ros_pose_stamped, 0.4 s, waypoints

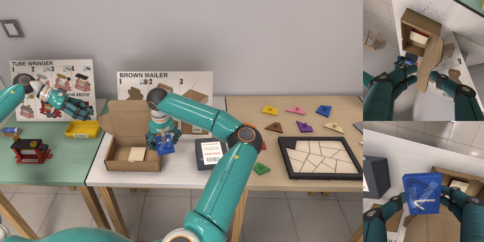R 560 -127 126, 15 2 -99, -26 96 -2, 59, tips 0 -38 145, 12 37 146, -12 37 146. L 629 164 223, 7 -79 -61, 95 24 -20, 23, tips 0 21 145, 12 -20 146, -12 -20 147. Base. Camera -152 -267 840, 76 7 -64, 5 -100 -5
right_pose: {position: {x: 0.5598, y: -0.1266, z: 0.1258}, orientation: {x: -0.134, y: 0.988, z: 0.001, w: 0.076}}
right_gripper: {position: 0.0586}
right_thumb: {thumb_x: 0.0000, thumb_y: -0.0384, thumb_z: 0.1454}
right_index: {index_x: 0.0115, index_y: 0.0373, index_z: 0.1465}
right_middle: {middle_x: -0.0115, middle_y: 0.0373, middle_z: 0.1465}
left_pose: {position: {x: 0.6287, y: 0.1642, z: 0.2227}, orientation: {x: 0.516, y: 0.735, z: -0.337, w: 0.284}}
left_gripper: {position: 0.0234}
left_thumb: {thumb_x: 0.0000, thumb_y: 0.0210, thumb_z: 0.1452}
left_index: {index_x: 0.0115, index_y: -0.0195, index_z: 0.1465}
left_middle: {middle_x: -0.0115, middle_y: -0.0197, middle_z: 0.1466}
base: {forward: 0.0000, left: 0.0000, turn_left: 0.000}

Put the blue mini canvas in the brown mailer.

right_pose: {position: {x: 0.5891, y: 0.0035, z: 0.1016}, orientation: {x: -0.006, y: 0.996, z: -0.008, w: 0.086}}
right_gripper: {position: 0.0437}
right_thumb: {thumb_x: 0.0000, thumb_y: -0.0220, thumb_z: 0.1423}
right_index: {index_x: 0.0115, index_y: 0.0237, index_z: 0.1445}
right_middle: {middle_x: -0.0115, middle_y: 0.0237, middle_z: 0.1445}
left_pose: {position: {x: 0.6614, y: 0.1207, z: 0.2464}, orientation: {x: 0.586, y: 0.594, z: -0.382, w: 0.398}}
left_gripper: {position: 0.0240}
left_thumb: {thumb_x: 0.0000, thumb_y: 0.0212, thumb_z: 0.1456}
left_index: {index_x: 0.0115, index_y: -0.0196, index_z: 0.1466}
left_middle: {middle_x: -0.0115, middle_y: -0.0198, middle_z: 0.1467}
base: {forward: 0.0001, left: -0.0002, turn_left: 0.000}
